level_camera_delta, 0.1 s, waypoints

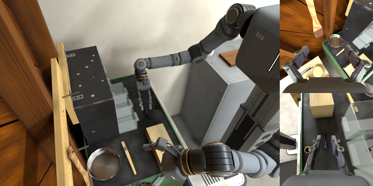R 26 840 680, 13 68 -72, -98 0 -17, 32. L -6 575 240, -79 59 19, 25 2 97, 106. Camera 894, -1 73 68, 100 1 0

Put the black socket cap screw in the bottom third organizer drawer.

R505507500498499500500 L500500500500500500500
